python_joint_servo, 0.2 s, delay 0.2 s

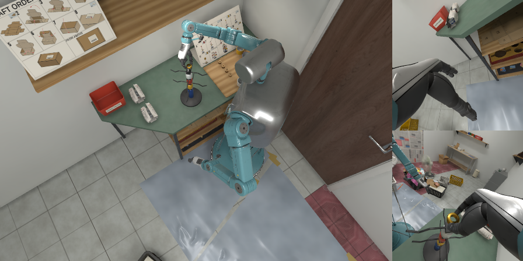R joints 67 21 -42 76 91 -95 -22, 471 -73 1184, -34 9 -94, 25 97 0, 15, tips 15 26 124, 15 68 125, 7 44 63. L joints -46 40 -5 108 -5 -22 44, 189 360 800, 0 0 -100, -100 0 0, 96, tips 15 12 123, 21 -106 124, 4 -106 125. Torso joints 456. Base. Camera -52 740 2586, 19 -31 -93, -89 -46 -3
right.servo_j([1.165, 0.359, -0.739, 1.327, 1.581, -1.650, -0.379])
right.gripper.move(0.015)
right.move_thumb(0.015, 0.026, 0.124)
right.move_index(0.015, 0.068, 0.125)
right.move_middle(0.007, 0.044, 0.063)
left.servo_j([-0.795, 0.691, -0.090, 1.884, -0.083, -0.387, 0.772])
left.gripper.move(0.096)
left.move_thumb(0.015, 0.012, 0.123)
left.move_index(0.021, -0.106, 0.124)
left.move_middle(0.004, -0.106, 0.125)
torso.move(0.456)
base.move(0.000, 0.000, 0.000)

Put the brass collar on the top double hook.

right.servo_j([1.164, 0.343, -0.752, 1.305, 1.559, -1.633, -0.394])
right.gripper.move(0.000)
right.move_thumb(0.016, 0.040, 0.121)
right.move_index(0.017, 0.055, 0.122)
left.servo_j([-0.795, 0.691, -0.090, 1.883, -0.083, -0.386, 0.772])
